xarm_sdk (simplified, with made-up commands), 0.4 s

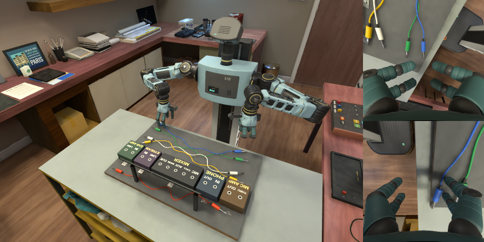R 337 -258 37, 0 0 -100, 100 2 0, 80, tips 19 -48 131, 19 48 131, -19 48 131, -19 -48 131. L 375 220 133, 0 0 -100, -91 -41 0, 26, tips 19 21 109, 19 -21 109, -19 -21 109, -19 21 109. Base. Camera 1132 319 777, -68 -40 -61, -48 88 -4
right.set_servo_cartesian([336.8, -257.6, 37.0, -179.8, -0.1, 90.9])
right.set_gripper_position(612)
right.move_thumb(18.5, -48.4, 130.7)
right.move_index(18.6, 48.2, 131.1)
right.move_middle(-18.6, 48.5, 130.9)
right.move_ring(-18.6, -48.3, 130.9)
left.set_servo_cartesian([375.1, 220.0, 132.9, 180.0, 0.1, -66.0])
left.set_gripper_position(195)
left.move_thumb(18.6, 21.3, 109.3)
left.move_index(18.6, -20.6, 108.8)
left.move_middle(-18.6, -20.6, 108.8)
left.move_ring(-18.6, 20.6, 108.8)
base.move(0.0, 0.0, 0.0)

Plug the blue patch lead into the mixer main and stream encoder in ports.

right.set_servo_cartesian([351.9, -257.2, 53.0, -179.8, -0.1, 90.9])
right.set_gripper_position(609)
right.move_thumb(18.5, -47.9, 130.5)
right.move_index(18.6, 47.7, 131.0)
right.move_middle(-18.6, 47.6, 131.4)
right.move_ring(-18.6, -48.0, 131.4)
left.set_servo_cartesian([375.2, 220.0, 132.8, 180.0, 0.1, -66.0])
left.set_gripper_position(196)
left.move_thumb(18.6, 21.3, 109.2)
left.move_index(18.6, -20.7, 108.7)
left.move_middle(-18.6, -20.7, 108.7)
left.move_ring(-18.6, 20.7, 108.7)
base.move(-0.1, 0.1, 0.0)
